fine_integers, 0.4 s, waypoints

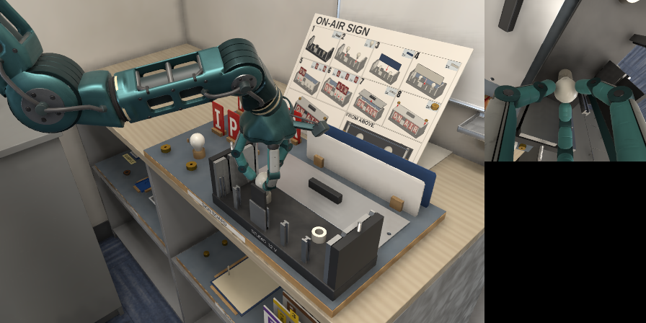R 534 -38 104, -8 3 -100, -92 -38 6, 31, tips 0 -24 152, 21 12 152, -20 12 151. Base. Camera 313 -598 555, 25 78 -57, 94 -34 -6
53442,-3750,10435,25961,-17396,-1279,3130,0,-2411,15162,2096,1210,15208,-2037,1176,15143,0,0,0

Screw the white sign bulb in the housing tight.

53485,-3799,10704,30633,-4587,-1101,3865,0,-2808,15266,2404,1415,15167,-2403,1372,15246,-3,0,-4
